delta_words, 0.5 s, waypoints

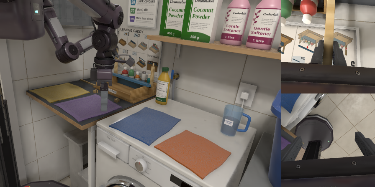R -108 277 647, 0 100 0, 19 0 -98, 110. L -157 258 1454, 45 71 55, -77 0 64, 17. Base. Camera 1321, 3 35 94, 100 -8 0

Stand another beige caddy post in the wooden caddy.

R right 0 tipaway 0 L down 12 close 17 B500500500
